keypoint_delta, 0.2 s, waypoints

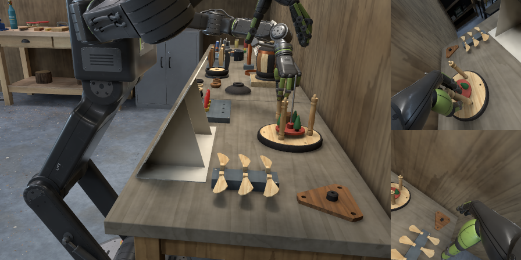R 179 89 788, 0 100 0, 99 0 -12, 96, tips 15 -12 123, 21 106 124, 4 106 125, -13 107 122, -28 104 102. L 300 323 1166, -2 100 1, -11 -1 99, 13, tips 15 -29 124, 24 -57 126, 6 -58 125, -10 -41 63, -22 -40 56. Base. Camera 464, 0 36 93, 100 -1 0

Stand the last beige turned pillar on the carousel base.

L504499497502500487499500513t501496499i499504499m500501500r500500500l500500500 B500500500
